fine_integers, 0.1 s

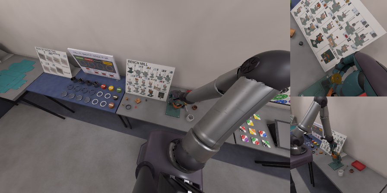R 453 58 1010, 0 0 -100, 87 49 0, 18, tips 12 29 124, 25 61 125, 6 62 125, -10 43 56, -22 42 51. Base. Camera 8 171 1716, 50 14 -85, 26 -97 0
45315,5831,100986,-15849,-27093,-42,1770,1181,2887,12357,2542,6091,12520,635,6224,12515,-997,4326,5584,-2206,4188,5108,0,0,0

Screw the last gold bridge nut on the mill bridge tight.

45262,5742,100930,-17812,-25842,-28,124,2644,5980,11154,2120,4445,11832,531,4615,11802,-1008,4344,5569,-2129,4107,5099,-8,2,0
